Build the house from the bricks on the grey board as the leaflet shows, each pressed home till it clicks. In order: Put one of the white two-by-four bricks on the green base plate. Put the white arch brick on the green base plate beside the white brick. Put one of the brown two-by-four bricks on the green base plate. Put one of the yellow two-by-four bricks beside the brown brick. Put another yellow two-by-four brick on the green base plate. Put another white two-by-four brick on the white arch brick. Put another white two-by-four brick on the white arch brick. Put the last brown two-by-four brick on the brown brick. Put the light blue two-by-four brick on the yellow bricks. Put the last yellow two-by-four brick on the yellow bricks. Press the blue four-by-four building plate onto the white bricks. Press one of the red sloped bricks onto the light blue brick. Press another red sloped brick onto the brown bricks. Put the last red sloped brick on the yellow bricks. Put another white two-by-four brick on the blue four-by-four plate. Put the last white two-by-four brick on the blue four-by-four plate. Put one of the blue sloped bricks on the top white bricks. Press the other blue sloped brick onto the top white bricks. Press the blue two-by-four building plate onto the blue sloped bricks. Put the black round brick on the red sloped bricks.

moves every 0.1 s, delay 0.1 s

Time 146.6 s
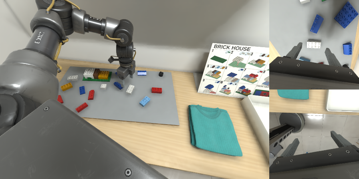C551 R618583235500600500599500510109e636510177 L491629369500600500555500583079e435537366 E532551

L553499470500513500500e553498501
L554499470500512500500e558489496
L554499470499512500500e559487492
L554499470500513500500e556492490
L553499470500513500500e555498487
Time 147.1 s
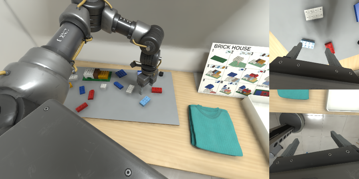C551 R618583235500600500599500510109e636510177 L518629354499600500572501569079e464534364 E532551

L553499470500512499500e553499484
L549500472499511499500
L543502476500511500500
L533505481500508500500
L520509489
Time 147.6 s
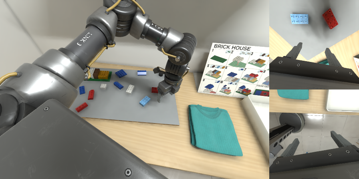C551 R618583235500600500599500510109e636510177 L540629341499600500584501554079e487535355 E532551

L509509495500501499500
L502506499
hold
hold
hold
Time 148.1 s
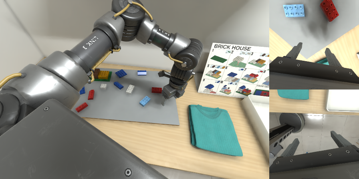C551 R618583235500600500599500510109e636510177 L543632340500600500585500553079e490537354 E532551

B500500501
B500500511
B500500528
R499500502 B500500545
L498500502 B500500556
